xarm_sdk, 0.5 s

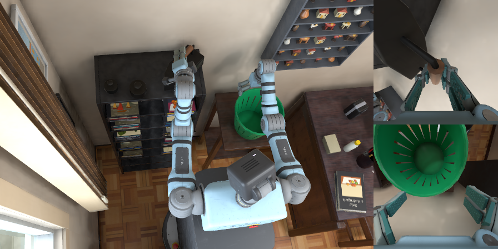R 557 -211 1124, 0 0 -100, 0 100 0, 120. L 591 150 1437, 87 -10 -48, 46 48 75, 22. Camera -128 334 2647, 33 -13 -93, -13 -99 9
right.set_servo_cartesian([556.6, -211.2, 1124.3, 180.0, -0.3, 180.0])
right.set_gripper_position(850)
left.set_servo_cartesian([591.4, 150.1, 1436.8, 122.5, 27.6, 99.9])
left.set_gripper_position(158)

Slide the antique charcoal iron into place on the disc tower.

right.set_servo_cartesian([552.9, -211.9, 1126.1, 180.0, -0.1, 180.0])
left.set_servo_cartesian([595.6, 160.7, 1442.1, 122.3, 27.7, 78.9])
left.set_gripper_position(0)
